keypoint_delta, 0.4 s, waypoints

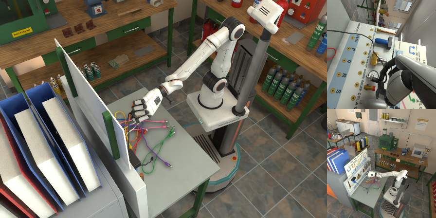R -162 1082 868, -92 38 -5, -3 -21 -98, 0, tips 26 57 156, 31 77 156, 10 64 89, -14 61 79, -31 59 72. Base. Camera 1409, 1 77 64, 100 -1 0

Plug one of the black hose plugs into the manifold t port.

R470511523534556514520543512t500515491i499486492m500500500r500500500l501499501 B500500500
